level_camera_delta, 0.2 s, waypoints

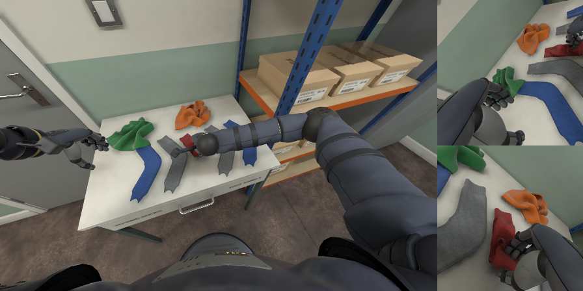R -87 536 387, -3 100 8, -33 -8 94, 25, tips 15 27 124, 21 67 125, 4 66 126, -12 66 121, -28 66 109. L -365 366 244, 0 100 0, -7 0 -100, 50, tips 15 -14 125, 21 -79 126, 3 -79 125, -13 -80 122, -28 -82 109. Base. Head -5 52. Camera 1358, 0 79 62, 100 0 0

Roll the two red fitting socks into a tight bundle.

R500503498498500500491t500505500i500495500m500494500r500496500l501495500 L500500500500500500499t500501500i500500500m500500500l500500500 B500500500 E500500
